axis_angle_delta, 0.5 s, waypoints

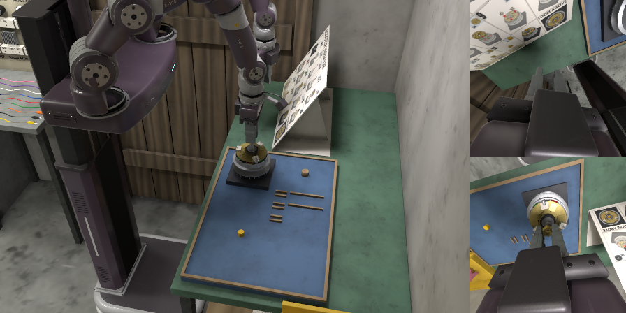R 398 -1 1017, 0 0 -100, 2 100 0, 18. L 388 248 1053, -1 0 -100, -57 -82 1, 22. Base. Camera 601 -1057 1849, -18 74 -65, 98 22 -2

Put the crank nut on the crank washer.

right position: -0.1 -0.1 -1.2; rotation: 0.75 0.16 0.64 0.8; gripper: 1.0
left position: 0.0 0.0 0.0
base: 0.0 0.0 0.0
